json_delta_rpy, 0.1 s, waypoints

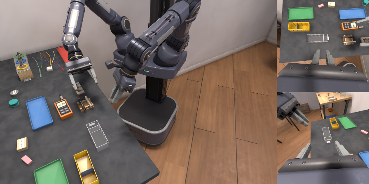R 630 -17 164, 47 71 -53, 81 -59 -7, 81. L 650 149 171, 39 -30 -87, -63 -78 -1, 20. Camera 1098 510 704, -66 -36 -66, -48 88 0

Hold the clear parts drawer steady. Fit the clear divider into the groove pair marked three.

{"right": {"position": {"x": 66.3, "y": 53.9, "z": -82.0}, "rotation": {"roll": -0.4, "pitch": -0.9, "yaw": 0.6}}, "left": {"position": {"x": 67.5, "y": -60.3, "z": -82.9}, "rotation": {"roll": 3.1, "pitch": 4.7, "yaw": 5.9}, "grip": 0.13}}
